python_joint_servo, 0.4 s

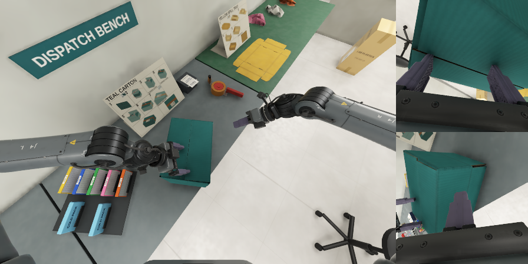R joints 104 55 -120 100 -34 31 -49, 520 -178 259, 4 69 -73, 27 -71 -65, 0. L joints 96 50 -105 136 -48 -9 96, 360 63 251, 14 -52 -84, 96 27 0, 94. Torso joints 555. Base. Head 0 64. Camera 222 0 797, 44 0 -90, 0 -100 0
right.servo_j([1.819, 0.954, -2.099, 1.746, -0.590, 0.549, -0.851])
right.gripper.move(0.000)
left.servo_j([1.673, 0.878, -1.831, 2.372, -0.831, -0.165, 1.674])
left.gripper.move(0.094)
torso.move(0.555)
base.move(0.000, 0.000, 0.000)
head.move(-0.001, 1.120)

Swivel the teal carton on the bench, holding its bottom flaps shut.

right.servo_j([1.825, 0.958, -2.095, 1.752, -0.597, 0.549, -0.848])
left.servo_j([1.750, 0.883, -1.782, 2.400, -0.888, -0.089, 1.757])
torso.move(0.517)
